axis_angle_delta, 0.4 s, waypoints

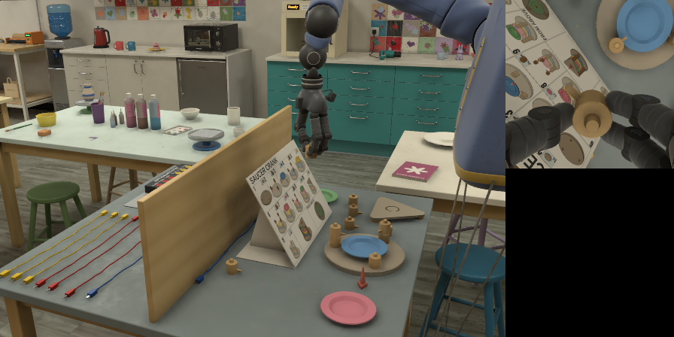R 570 69 335, 1 -1 -100, -74 67 -1, 23, tips 0 -24 176, 15 23 178, -15 20 178. Base. Camera 228 1478 786, 33 -88 -34, -94 -34 -2

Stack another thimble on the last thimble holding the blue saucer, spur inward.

position: -10.8 4.7 -9.2; rotation: 0.02 0.03 1.00 10.9; gripper: 0.8; thumb: 0.0 1.2 -0.4; index: 0.0 -0.8 -0.3; middle: 0.0 -0.9 -0.3
base: 0.0 0.0 0.0
